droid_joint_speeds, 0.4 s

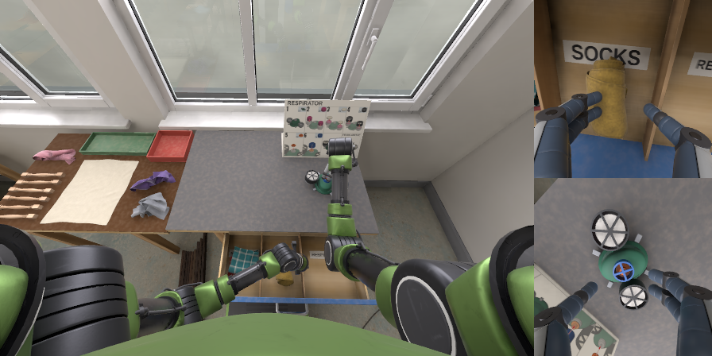R joints 4 16 98 -18 -78 -154, 604 -292 876, -1 0 -100, -85 53 1, 70, tips 0 -44 145, 12 43 147, -12 43 147. L joints -62 -9 91 20 -52 143, 227 -110 664, 0 8 -100, -1 -100 -8, 56, tips 0 37 145, 12 -36 147, -12 -36 146. Torso joints 609. Base. Head 0 57. Camera 103 -1 1601, 54 0 -84, 0 -100 0

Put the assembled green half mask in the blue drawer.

[0.00, 0.00, 0.00, 0.00, 0.00, 0.00, 0.45, 0.000, 0.000, 0.000, 0.000, 0.000, 0.000, 0.000, 0.000, 0.000, 0.01, -0.03, 0.11, 0.00, -0.06, 0.01, 0.56, 0.000, 0.000, 0.000, 0.000, 0.000, 0.000, 0.000, 0.000, 0.000, 0.000, 0.000, 0.000, 0.000, 0.00, 0.00]
